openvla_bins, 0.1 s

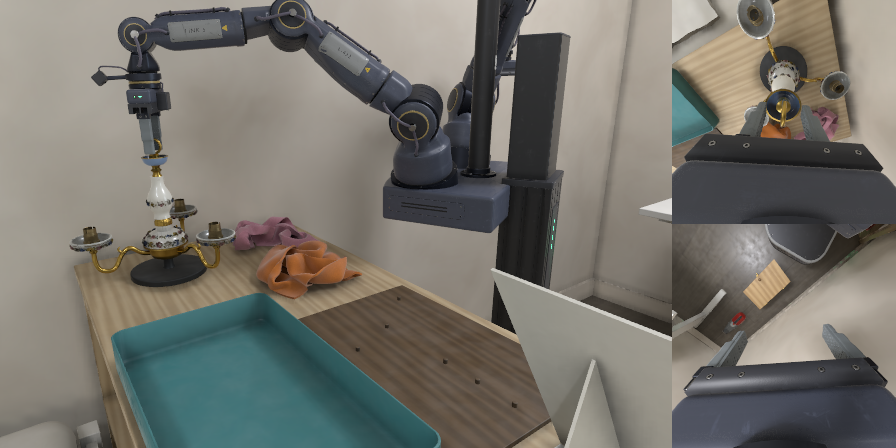R 536 -413 1588, 2 96 29, -100 1 4, 110. L -396 -168 1040, 2 95 30, -8 -29 95, 50. Base. Camera 430, -2 -96 -29

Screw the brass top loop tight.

128 128 128 128 128 128 255 128 128 129 128 128 128 23 128 128 128
